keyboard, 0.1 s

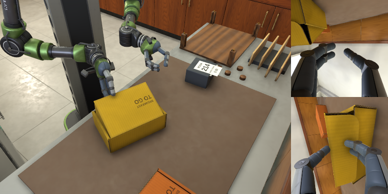R -130 597 646, 33 49 -80, -27 87 42, 38, tips 0 -30 145, 12 20 145, -12 31 146. L 64 564 793, 38 22 -90, 92 -18 34, 19, tips 0 19 145, 12 -18 147, -12 -17 146. Base. Camera 733, 0 68 73, 100 0 0

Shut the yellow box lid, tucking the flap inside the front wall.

R> d1 r2 s1 i3 j2 x7 thumb 0 -6 2 index 0 5 1 middle 0 5 2 L> x1
